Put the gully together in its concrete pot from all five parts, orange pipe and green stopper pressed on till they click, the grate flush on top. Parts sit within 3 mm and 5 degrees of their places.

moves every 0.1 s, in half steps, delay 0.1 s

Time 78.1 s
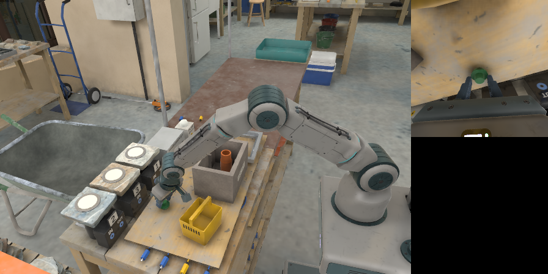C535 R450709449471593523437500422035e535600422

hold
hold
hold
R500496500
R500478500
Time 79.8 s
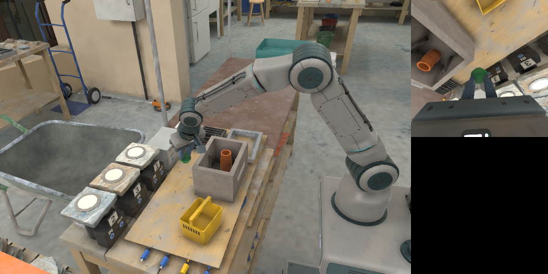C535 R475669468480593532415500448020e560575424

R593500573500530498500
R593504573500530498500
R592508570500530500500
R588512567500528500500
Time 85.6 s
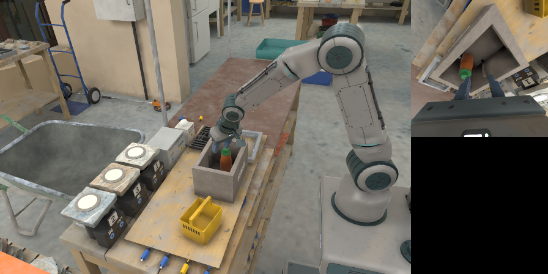C535 R505674480478592532416499445042e578566428

R483500459500460500500
R483498459500462502500
R485498459500462502500
R485500459500460500500
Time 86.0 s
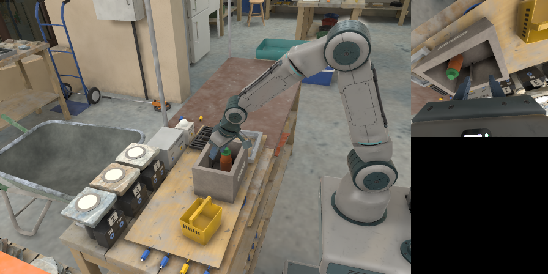C535 R501673471469592525435499424042e581564429

R485500459500460500500
R485500459498462500500
R486500457498462500500
R484500457500462502500
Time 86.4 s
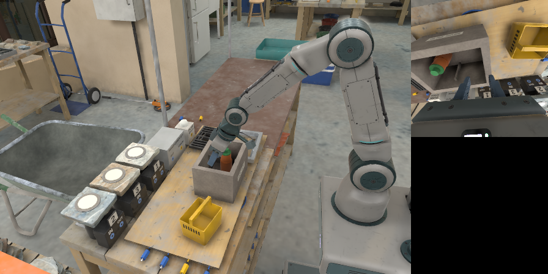C535 R498674462464592515459499409042e583564431

R485500459500460502500
R487502460500460500500
R485502459500460500500
R486502457500462502500
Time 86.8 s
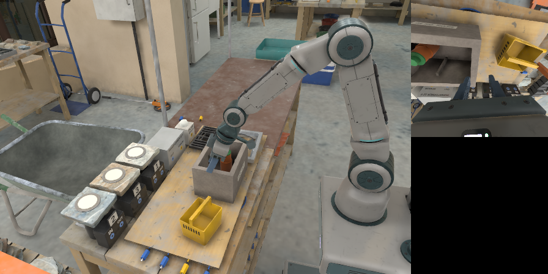C535 R495674454461592504487499401042e584564434

R488502458500462502500
R488502458500460500500
R486504457500460500500
R488504458500462500500
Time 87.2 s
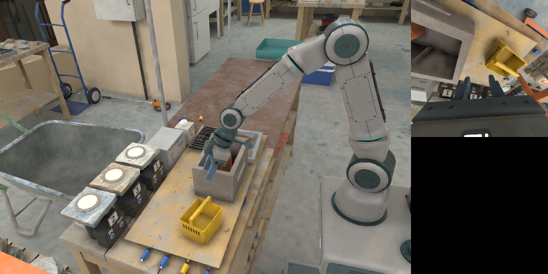C535 R492674445461592493516499401042e583565438

R488504458500462502500
R490504458500460502500
R490504458498460500500
R487504460498462500500
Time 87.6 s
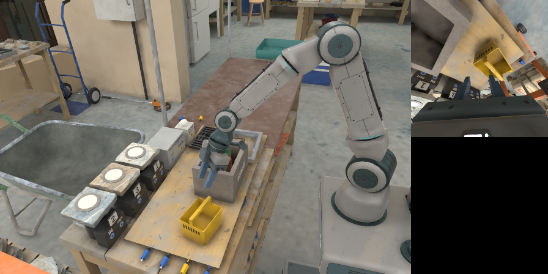C535 R489675436464591483543500410042e580567442

R489506460500462500500
R489508460500462500500
R490510458500460502500
R491510463500462502500
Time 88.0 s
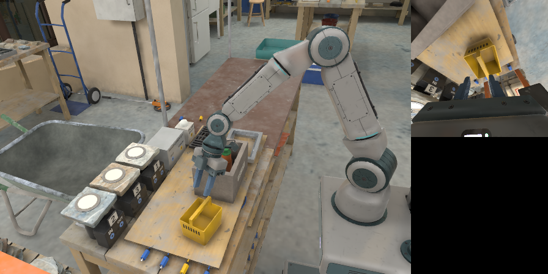C535 R487677427470592473566499425042e575570446

R494512468500464500500
R494514474500472500500
R496514484500480500500
R498508493500490500500e490510516
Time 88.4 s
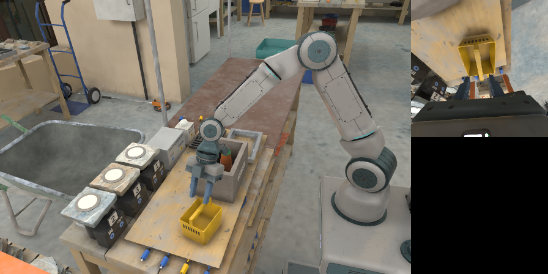C535 R485680421477592467582500443042e570574450

R500502498500496500500e497506512
Re501500504
hold
hold
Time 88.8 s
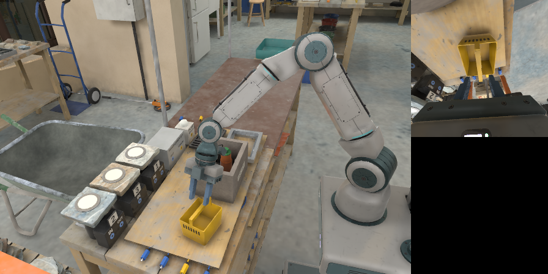C535 R485680421478592466584500445042e569576452

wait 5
R501518496
R501536494
R501550496
R500550500
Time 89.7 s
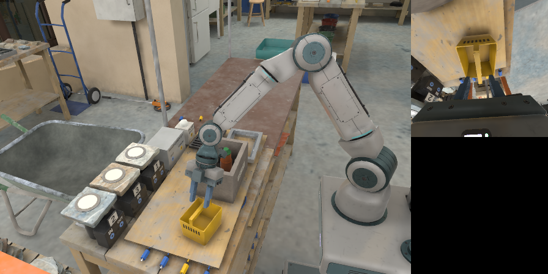C535 R485684420478592466584500445042e567577453

R500540500
R500528500
R500514500
hold
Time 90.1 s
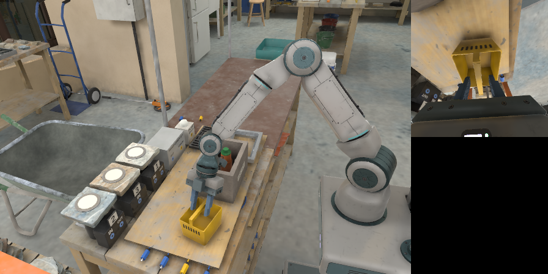C535 R485692420478592466584500445042e562581455

hold
hold
R502500500500500500460
R502500500500500500460
R500500500500500500479
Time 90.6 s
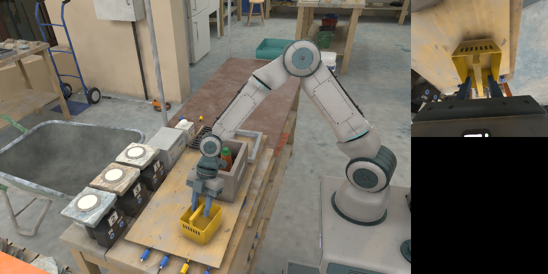C535 R485693420478592466584500445021e562581455

hold
R500490500
R500472500
R500444502500508502500
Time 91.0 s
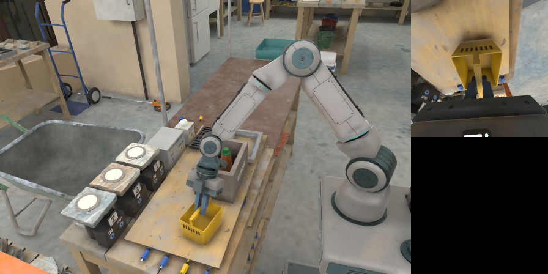C535 R485692420478592466584500445011e562581455

R500420508500520500500
R502410515500530500500
R503414519500534500500
R506422526500536500500
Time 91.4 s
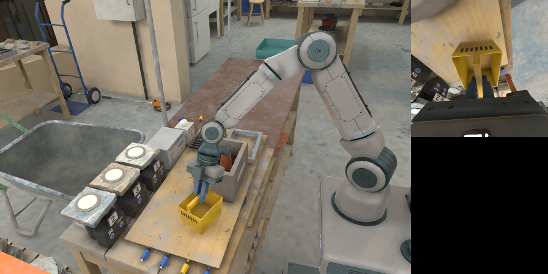C535 R485678422474592469576500435011e571573449

R506426532500536500500
R507430537500538500500
R510434544500538500500
R513438548500536500500
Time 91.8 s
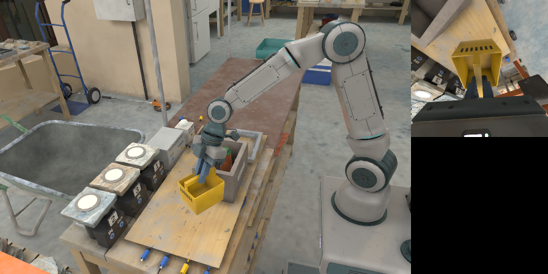C535 R487662428467591477556500417011e583565440

R516440553500536500500
R517446558500538500500
R517452564500538500500
R520460569500536500500
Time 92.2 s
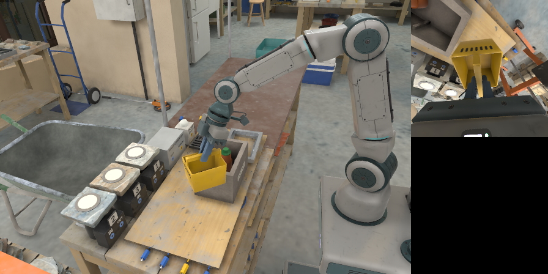C535 R490649439462591487532500405011e593561434

R521466573500536500500
R522476576502536499500
R524488576502538499500
R524504576500538500500
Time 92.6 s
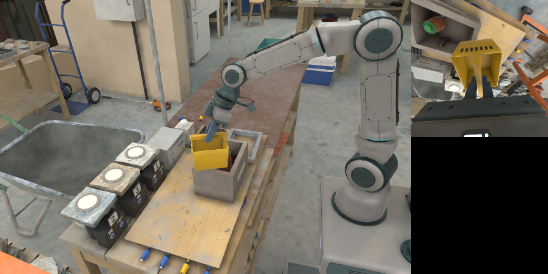C535 R495642454460591498506500400011e598560431

R523518574500536500500
R520534563500534500500
R516550545500534500500
R510550525500528500500
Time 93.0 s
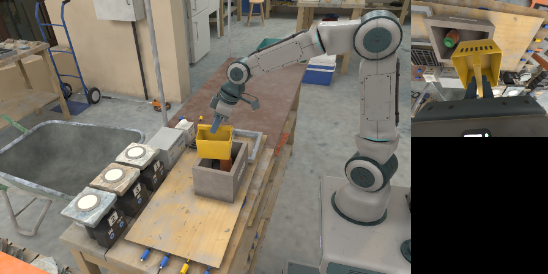C535 R500646469460591508479500402011e598560432

R505536512500518500500
R501518502502510500500
hold
hold
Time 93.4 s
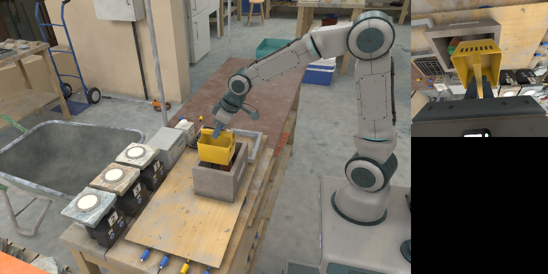C535 R501654473462591514464500407011e596561433

hold
hold
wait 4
R502514499498500500500
R502526499
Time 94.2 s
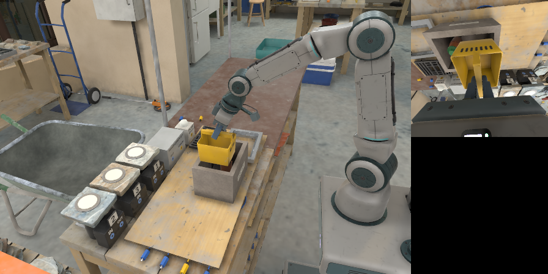C535 R501654472462591515464500407011e596561433

R502532499498500500500
R502532499
R502544499
R500558500
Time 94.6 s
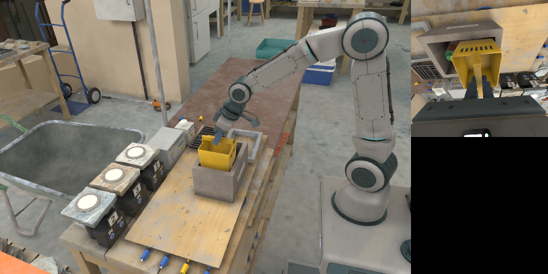C535 R502661472462591514464499407011e594561435

R500568500
R500572500
R502574500
R502572500
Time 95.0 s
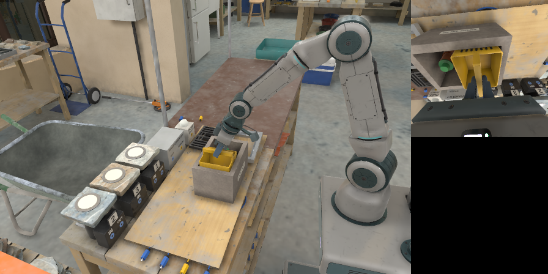C535 R501676472462591514464499407011e587564440

R500562498
R500548498
R502532500
R502522500
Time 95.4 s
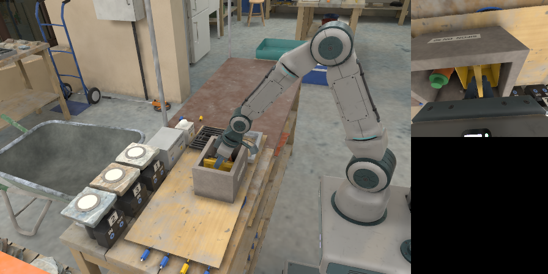C535 R501688472462592514464499407011e579568444

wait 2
R500504500
hold
R500504500500500498521
hold
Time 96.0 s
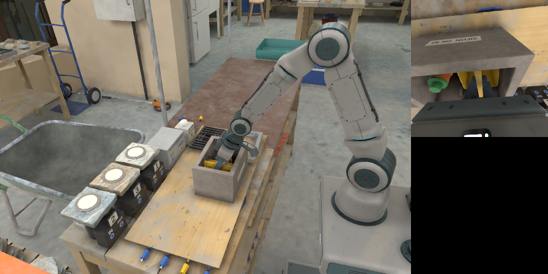C535 R502690472462591514464499407011e577569445

hold
hold
R500496500
R500482500
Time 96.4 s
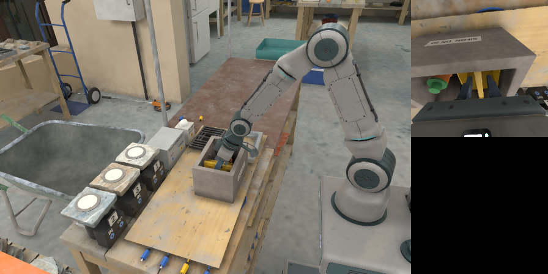C535 R501690472462592514464499407032e576569445

R500460500
R502432507
R508418518
R521432548500500502500
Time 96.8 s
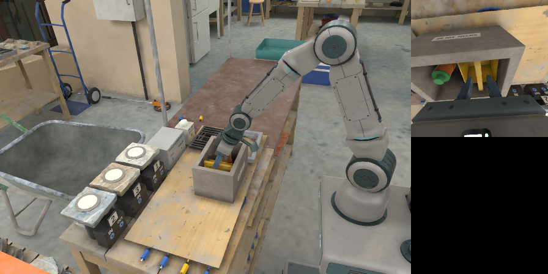C535 R502682472462592514464500407032e582566443

R533458576
R538482596500500502500
R540494598500498502496
R542502597501498502500
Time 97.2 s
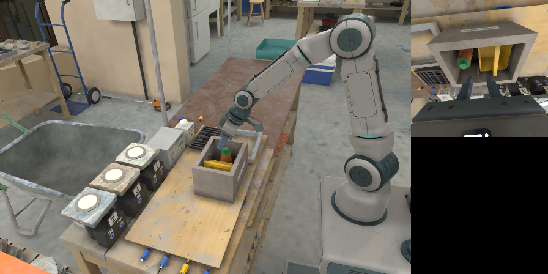C535 R508672486461591514464499407032e591564446

R541504599e525514556
R540510598501500502500e524518560
R540514598501500502500
R540518596501498502500
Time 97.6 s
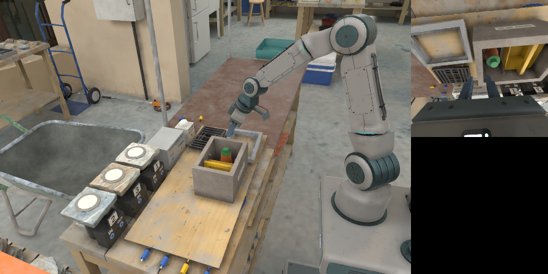C535 R517673507460590514465499406028e596567457

R540520594501498502500
R540524594501500504500
R539526594
R539530594501500502500
